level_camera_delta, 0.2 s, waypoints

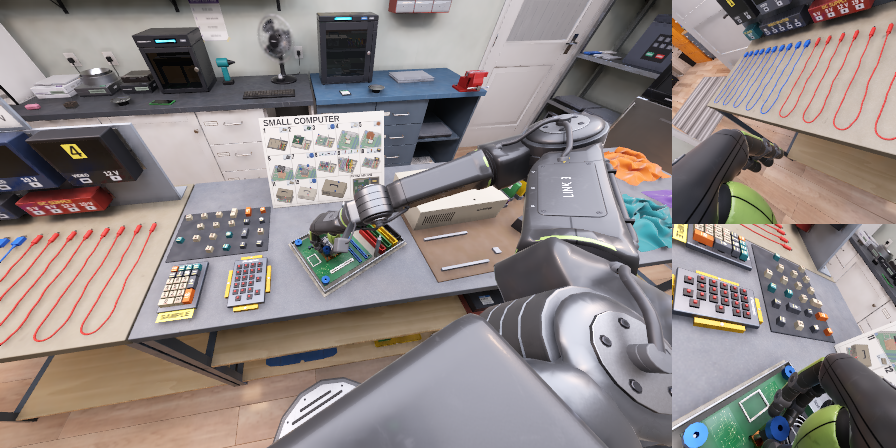R -26 493 355, 0 100 0, -88 0 47, 17, tips 15 27 125, 24 59 125, 6 59 126, -9 40 66, -21 39 59. L -568 355 -11, 0 100 0, 89 -1 -46, 96, tips 15 12 123, 21 -106 124, 4 -106 125, -13 -107 122, -28 -104 102. Base. Head -28 48. Camera 575, 0 74 67, 100 0 0

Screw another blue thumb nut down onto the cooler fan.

R500501499500508499497t500502500i500498500m500501500r500500500l499500500 L500500500 B500500500
